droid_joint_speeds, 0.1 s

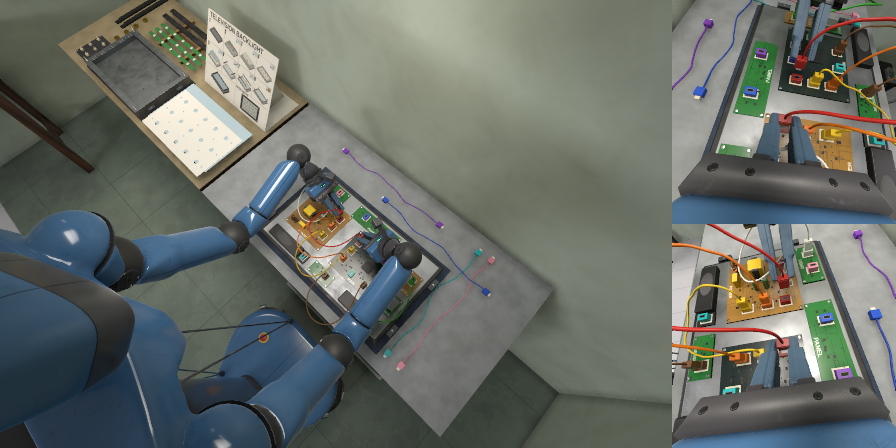R joints -6 26 79 45 -97 105, 589 -7 94, 0 71 -71, 100 0 0, 17. L joints 8 29 74 47 -105 94, 603 129 95, 0 -71 -70, -100 0 0, 17. Torso joints 648. Base. Camera 281 -269 1155, 24 31 -92, 71 -71 -6

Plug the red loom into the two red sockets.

[-0.01, -0.04, -0.13, -0.01, 0.12, -0.12, 1.00, 0.00, -0.02, -0.16, -0.03, 0.12, -0.13, 1.00, 0.000, 0.000, 0.000, 0.00]
